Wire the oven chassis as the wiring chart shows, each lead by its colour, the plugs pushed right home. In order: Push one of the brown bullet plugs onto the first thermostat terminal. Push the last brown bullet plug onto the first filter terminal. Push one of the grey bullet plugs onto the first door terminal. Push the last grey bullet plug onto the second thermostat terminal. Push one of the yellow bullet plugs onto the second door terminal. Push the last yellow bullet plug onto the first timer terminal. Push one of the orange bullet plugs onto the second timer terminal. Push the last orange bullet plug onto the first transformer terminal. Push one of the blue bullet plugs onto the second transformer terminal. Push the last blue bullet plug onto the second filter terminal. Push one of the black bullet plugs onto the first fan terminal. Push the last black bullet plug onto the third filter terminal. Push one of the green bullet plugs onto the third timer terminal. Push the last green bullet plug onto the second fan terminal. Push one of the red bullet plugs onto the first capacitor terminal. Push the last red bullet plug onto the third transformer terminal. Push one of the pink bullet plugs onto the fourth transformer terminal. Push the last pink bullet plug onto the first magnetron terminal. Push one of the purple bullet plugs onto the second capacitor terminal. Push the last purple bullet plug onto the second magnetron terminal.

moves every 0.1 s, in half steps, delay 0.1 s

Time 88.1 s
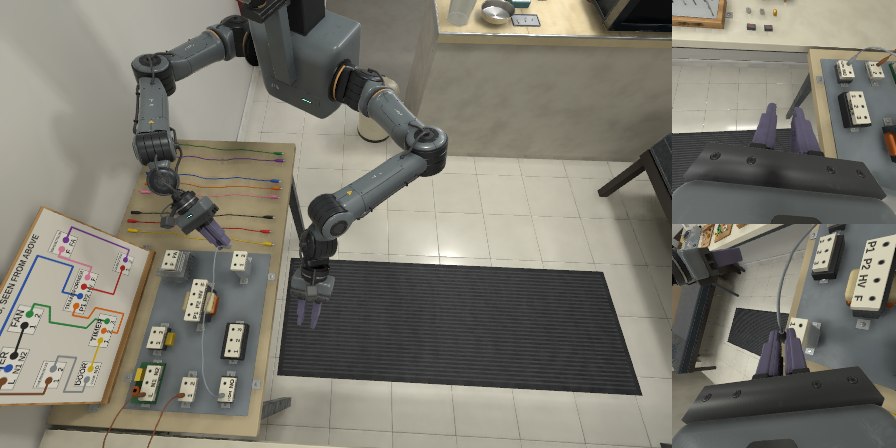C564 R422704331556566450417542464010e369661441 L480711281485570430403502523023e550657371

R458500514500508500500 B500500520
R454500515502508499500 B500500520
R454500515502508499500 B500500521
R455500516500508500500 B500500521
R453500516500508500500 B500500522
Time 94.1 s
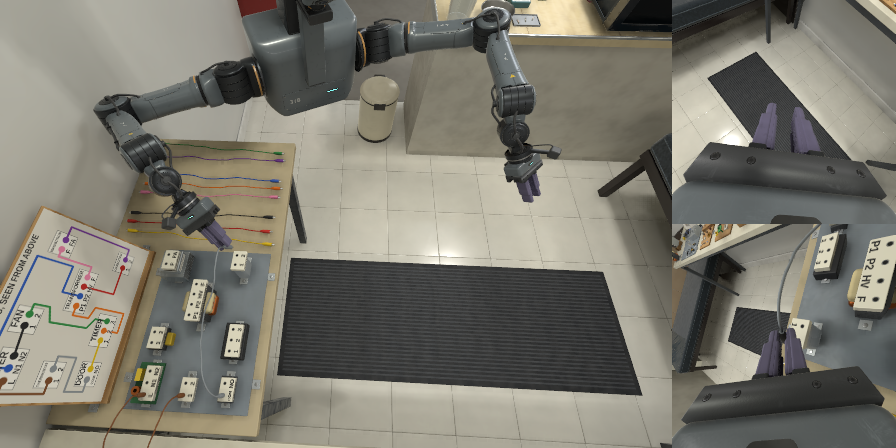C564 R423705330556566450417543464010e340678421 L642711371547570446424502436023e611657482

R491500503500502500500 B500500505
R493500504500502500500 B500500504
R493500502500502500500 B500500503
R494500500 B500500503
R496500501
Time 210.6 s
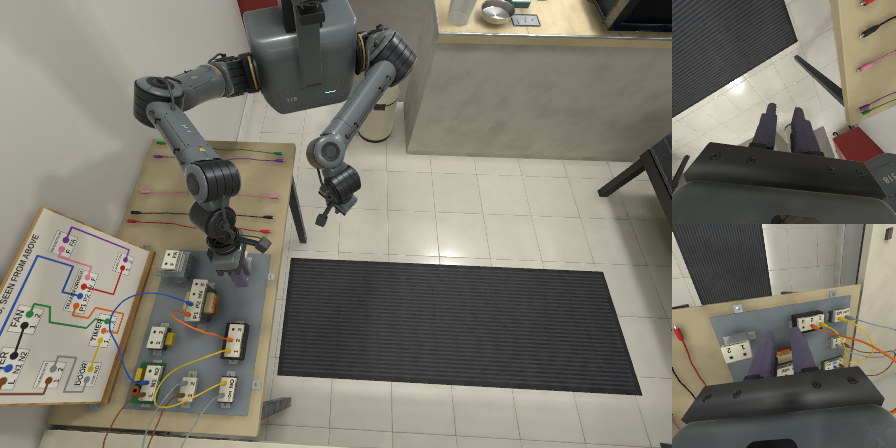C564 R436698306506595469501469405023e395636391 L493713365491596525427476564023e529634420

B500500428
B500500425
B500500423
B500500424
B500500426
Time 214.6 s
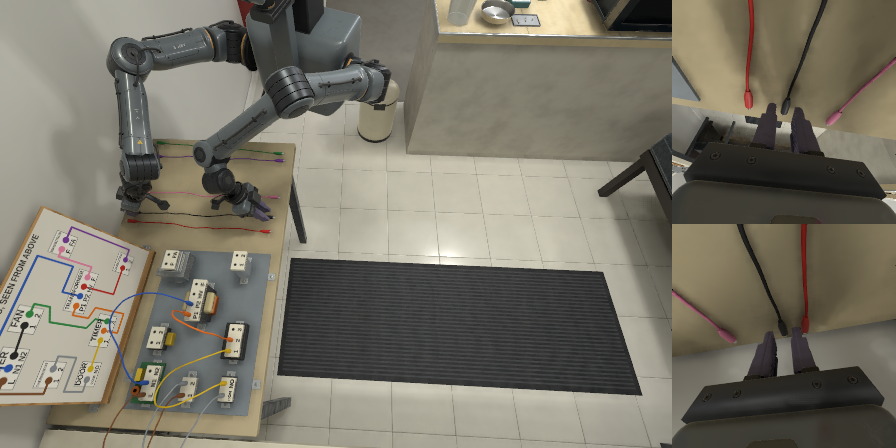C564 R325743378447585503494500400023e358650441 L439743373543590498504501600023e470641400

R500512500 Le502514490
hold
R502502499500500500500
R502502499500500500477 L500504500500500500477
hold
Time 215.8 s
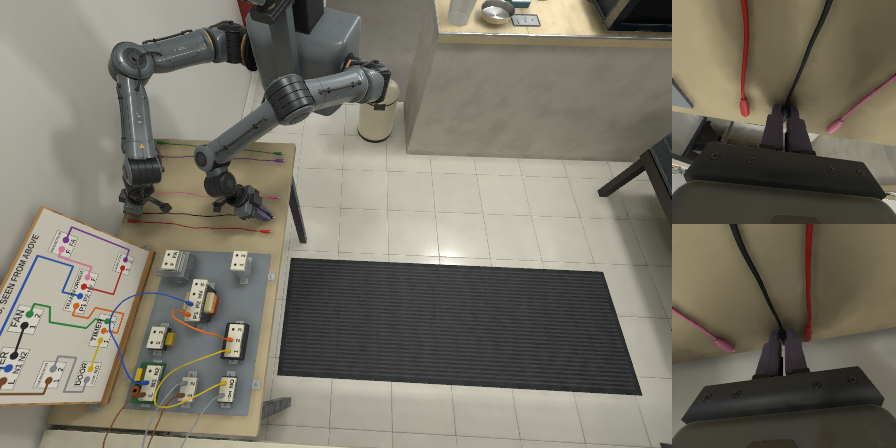C564 R325745378447585503494500400010e358652440 L439745373544590499503500600010e470644399

R503476501 L497478499
R509458500 L492458498
R511444499 L487446500
R503426496491502505500 L484448500497496504500
R494412497481506510500e498444535 L486454499497490506500
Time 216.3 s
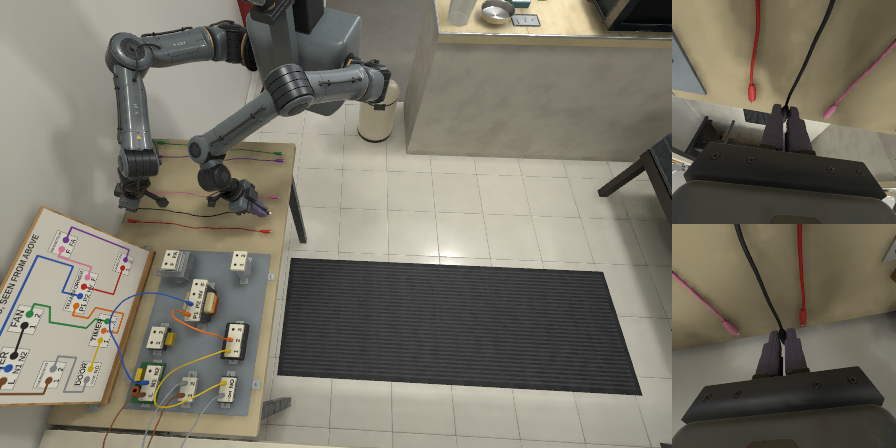C564 R327735378447585502494499400010e359647442 L437736373543590498503501600010e469639402

R491414500474508511500 L484460500496484509500
R491422500472510511500 L479462500494482510500
R494432501470510507500 L474464498495480512500
R496440502469510505500 L471462497494478514500
R497448504468512503500 L470462498494478514500
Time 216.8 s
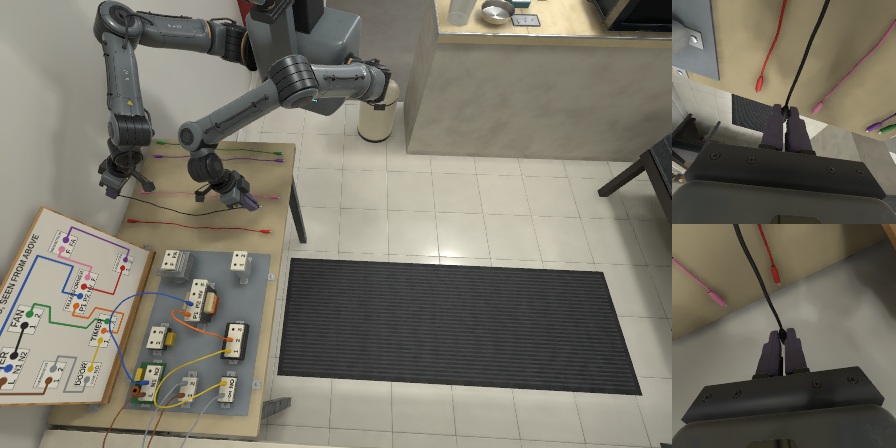C564 R325713378439578486487472405010e356634453 L431725372534594500486505599010e473634403

R500452504469514501500 L468462499495478516500e514482501
R500456504469514501500 L463462499495476516500e514480506
R501462506470514498500 L461460498496476518500e513484502
R501468506470514495500 L456458498496476518500
R500470504470514495500 L456458498496476518500
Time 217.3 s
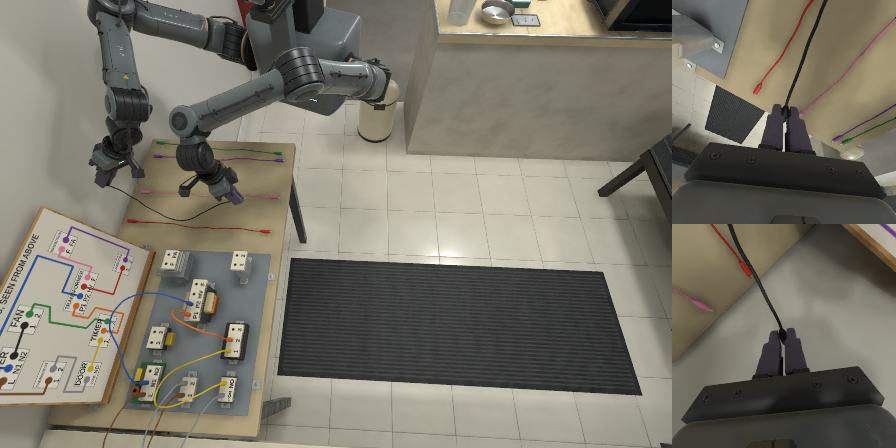C564 R325701379436571471475445420010e351629465 L421714372518598501463506593010e476629403

R501474506471516493500 L453458500497476520500
R501480506473516492500 L450458499500476521500
R501484506473516492500 L446460501501478520500
R499486507474518489500 L443460503501480520500e496496509
R497488506475518486500 L438462506501480520500e492496511
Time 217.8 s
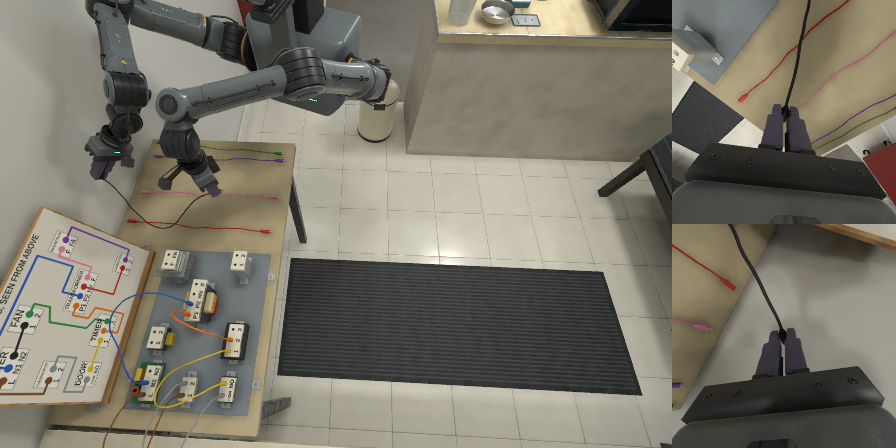C564 R325695381436567462460429443010e347629472 L407702372500600503443498582010e478629403

R497492506476518485500 L437466504501482520500
R497496504481514490500 L446474504502488517500
R499498503487510493500 L460484505502494512500
R499500503493506495500 L480492504
hold
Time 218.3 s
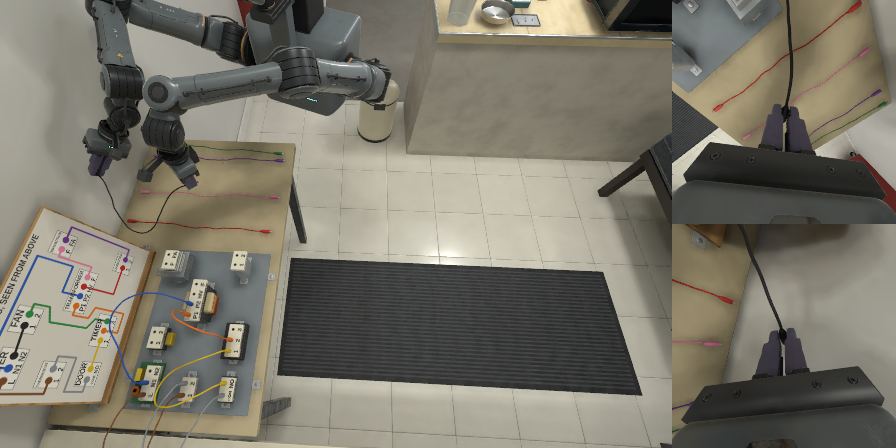C564 R325693382437566459446425462010e344631477 L393695374485599503435487575010e474630405

hold
hold
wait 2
B500500501
B500500507
B500500518
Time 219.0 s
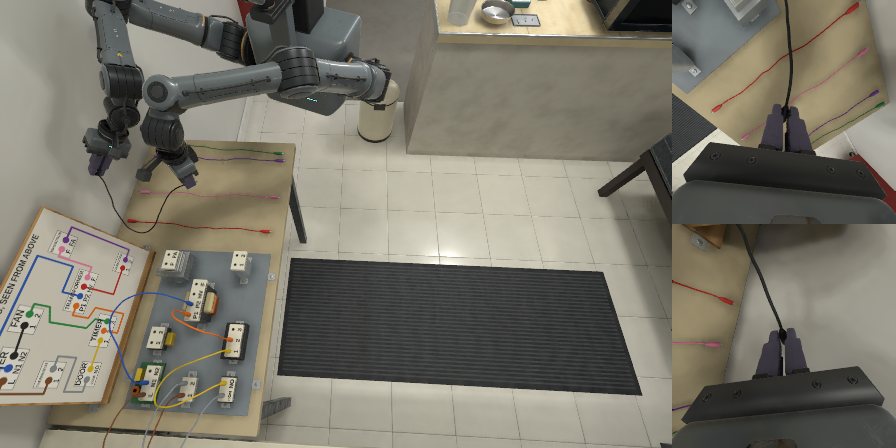C564 R325693382437566459445425463010e344631476 L393695374485599503435487575010e475630405

B500500531
B500500543
B500500553
L500500500 B500500561
B500500567
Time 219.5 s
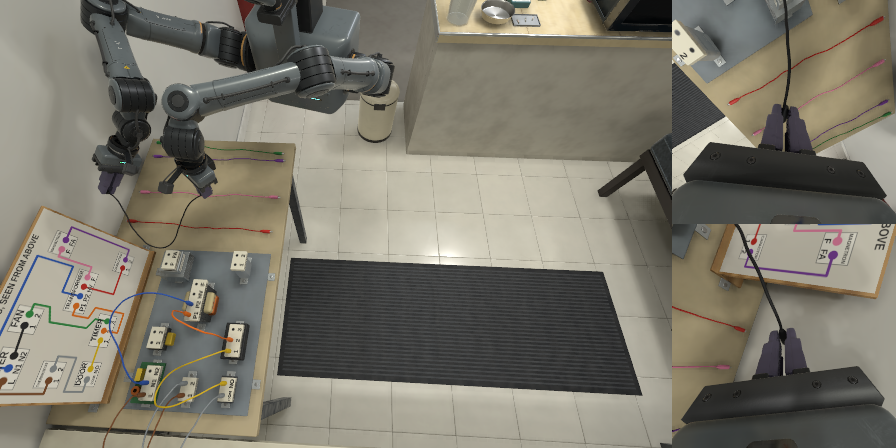C564 R340693364443566451451425456010e347631460 L408695365484599501426487566010e485630406

B500500572
B500500575
B500500574
B500500571
B500500566
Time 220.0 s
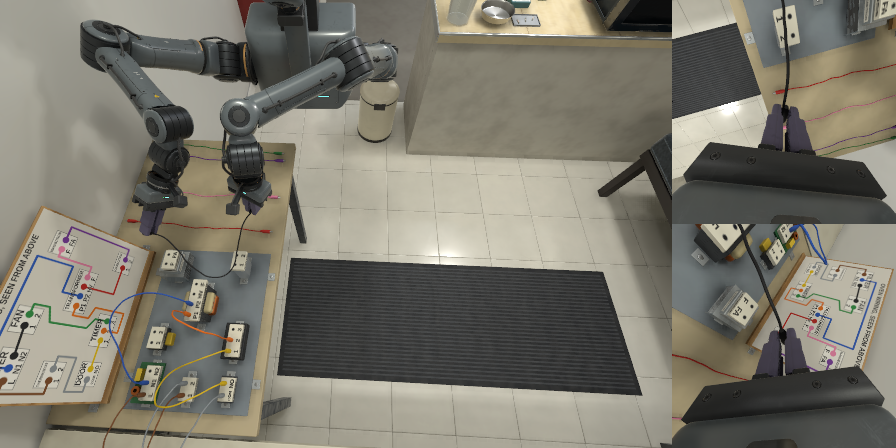C564 R379693332459566438465425444010e359631427 L444695352484599497410487543010e507630413

B500500560
B500500551
B500500541
B500500529
B500500517
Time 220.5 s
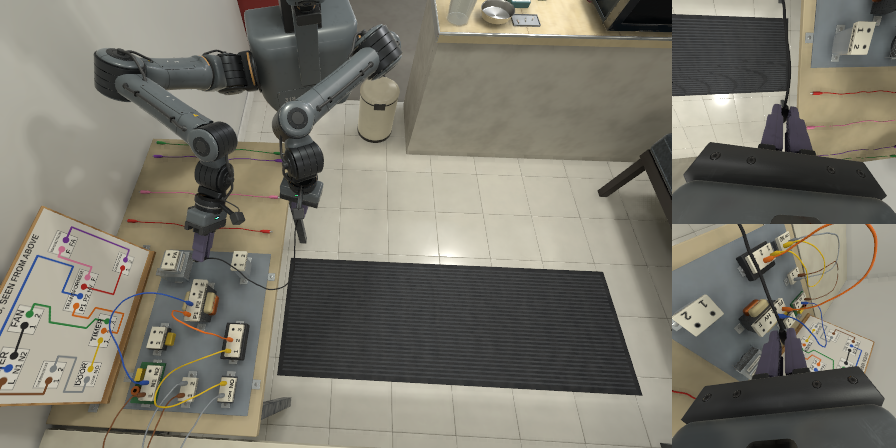C564 R416693316474566430478425437010e376631403 L476695350486599494403487521010e523630424

hold
hold
hold
hold
hold
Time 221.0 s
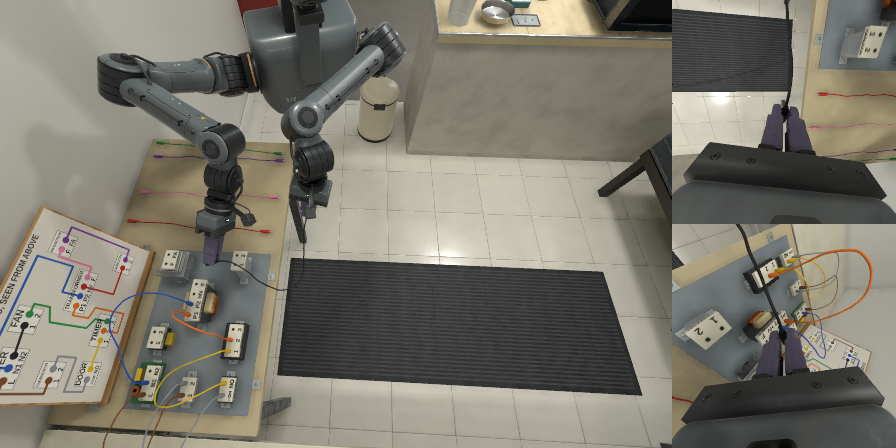C564 R419693315475566429479425437010e376631402 L478695350486599493403487520010e523630424

hold
R476492500497506495500 L486496487495502507500
R449484500492512488500 L468492472491502515500
R429482498489518484500 L456490462488504520500
R417484498487522482500 L447488456486504524500
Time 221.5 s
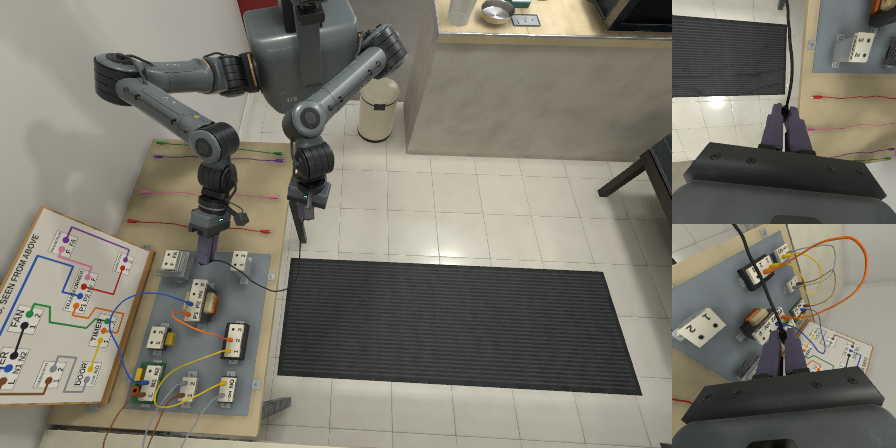C564 R412691315475565428471424442010e369633405 L473694346479597490404481521010e524632422

R419490500488522478500 L447486454485502526500
R427496502488522476500 L449486455485502526500
R433502503490520476500e448532532 L452486457485502526500
R439508500490520476500 L454488460487502526500
R445514499490520474500 L456490462489500527500
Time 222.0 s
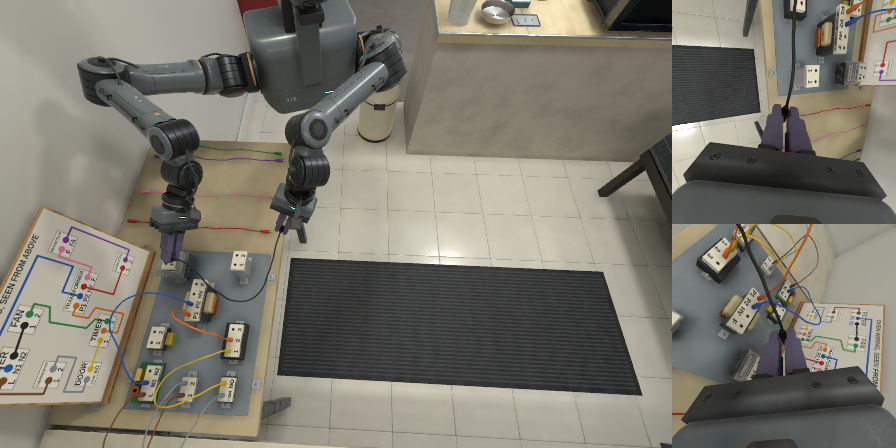C564 R393689315474563427447427457010e355641412 L461691335458589479411464527010e526638419

R452518496490518474500 L457490464492500525500
R456522495490518474500e462554518 L461490467492500525500
R461526491491518472500e469554513 L463492469492500523500
R466528488491518472500e476548512 L467494470492498523500
R470528485493516472500e480544511 L468496472492498523500
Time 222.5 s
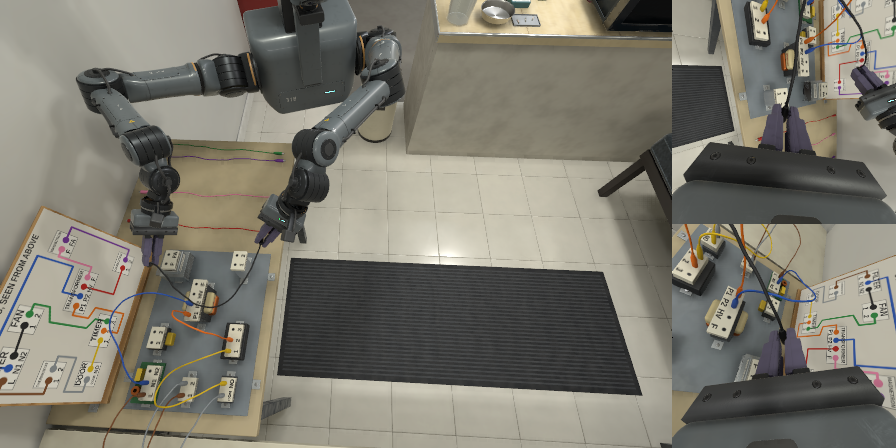C564 R380695314476562425423441475010e345654418 L449688326439574473421447531010e526646415

R475532482493516472500e484536509 L472496473494498523500
R478534476493516470500e486536508 L472496473494498521500
R480534472493516470500 L472500473494498521500
R481536466491516470500 L474502475494498521500
R485538459491514472500 L476504476496496522500
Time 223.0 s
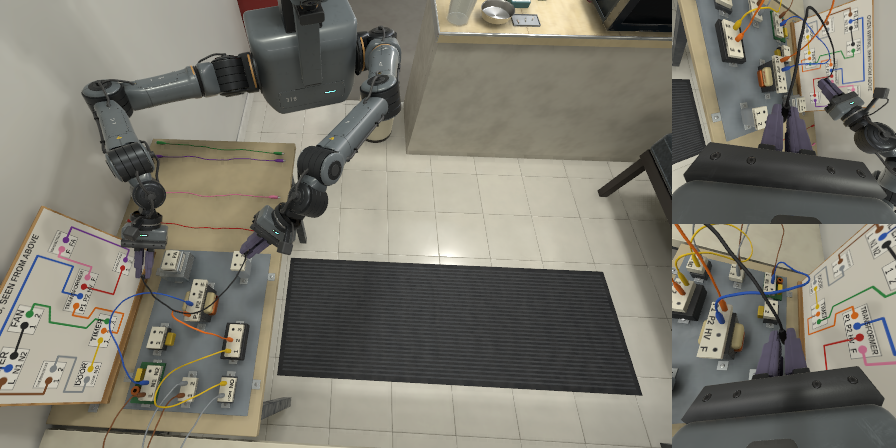C564 R373704308481563425407463492010e341664420 L441687318425558468433433533010e525655412

R488538449491512472500 L476504476496496524500
R495538436491512470500 L476508476496496526500
R499538423489510472500 L478510474496494526500
R508534414490506476500 L480512474498494524500
R517526414491500482500 L484516477498494522500
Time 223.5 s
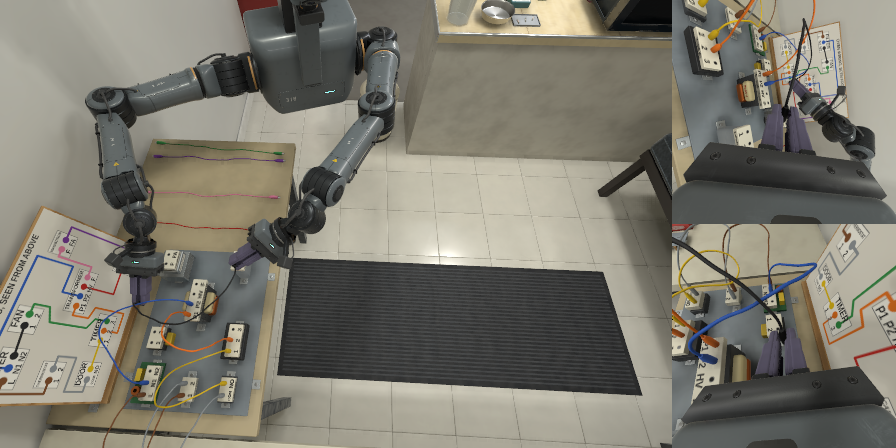C564 R370715292489560421401490507010e344666414 L434689311416539463449421533010e524667410

R521514426492498488500 L487516484497494518500
R519504446 L492512488498496514500
R515500472
hold
hold
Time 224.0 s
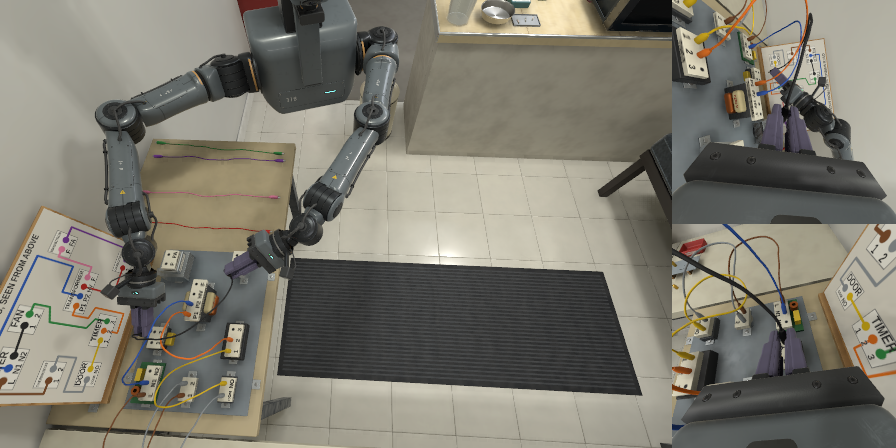C564 R374718275494557418400500507010e354666403 L431692307412526459459415533010e521675409

hold
hold
hold
R498500500
hold
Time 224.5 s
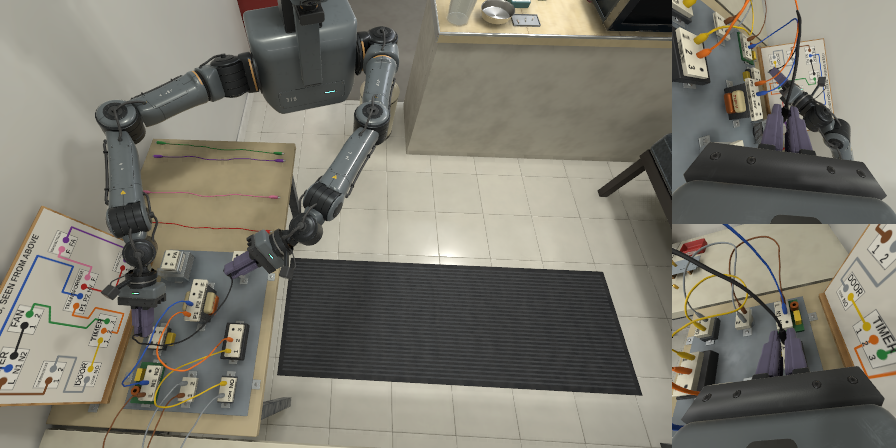C564 R374718275494557418400500507010e354666403 L431692308412526459459415533010e521675409

hold
hold
hold
R497516469
R494532438e553508452
R497536424e568516445
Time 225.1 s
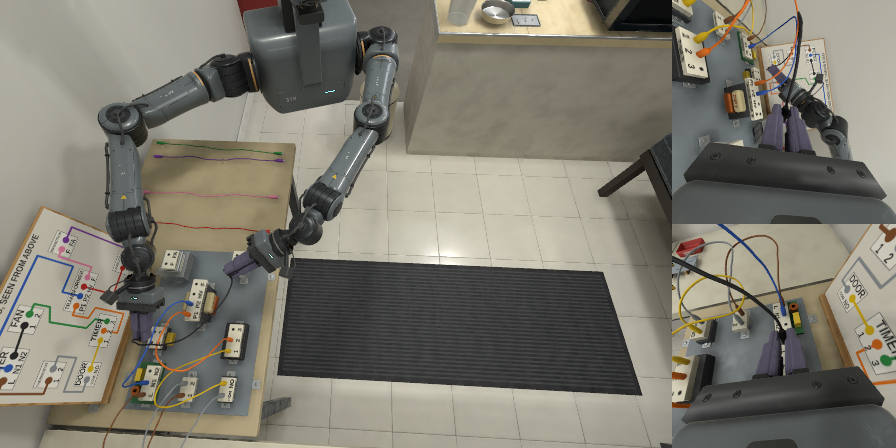C564 R373721271494557418400500507010e356666401 L431692308412526459459415533010e521675409

R496536428498500500500e572526443
R495544444
R498548463
R499536480
R500520490
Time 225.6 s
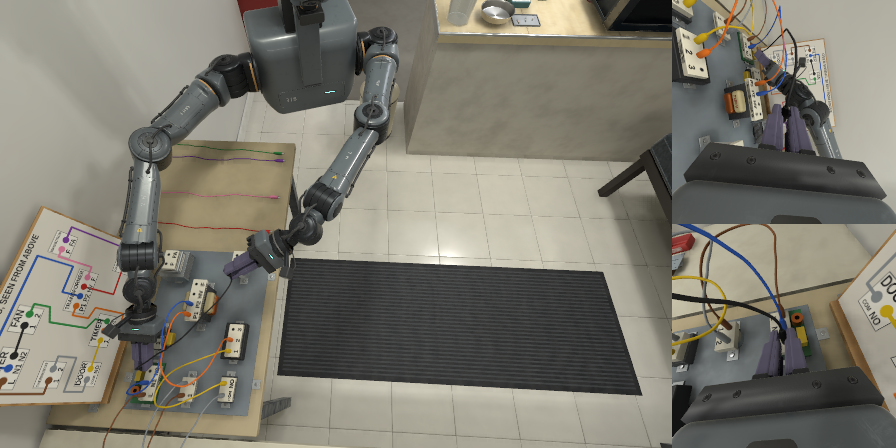C564 R372733255494557418400500507010e375675386 L431692308412526459459415533010e521675409

R499512496
R500512500
R499520504
R499526508
R501524508
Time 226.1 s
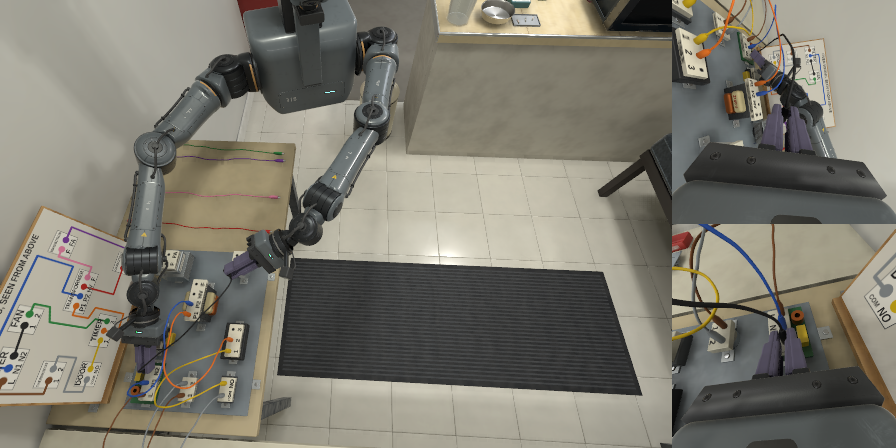C564 R372735255494555417400501507010e376677386 L431692307412526459459415533010e521675409

hold
hold
R500528510
R500534512
R500534514
